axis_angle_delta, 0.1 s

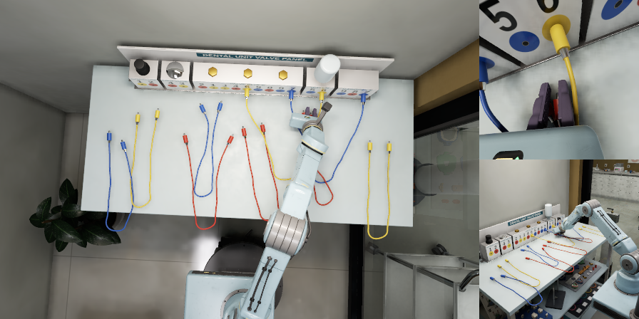R 786 -207 17, 76 -11 -64, -16 -99 -1, 14. Base. Camera 494 35 1264, 9 1 -100, 5 -100 0

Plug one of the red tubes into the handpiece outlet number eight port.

position: -0.3 -0.1 -0.1; rotation: -0.02 -0.97 -0.24 0.2; gripper: 2.6
base: 0.0 0.0 0.0
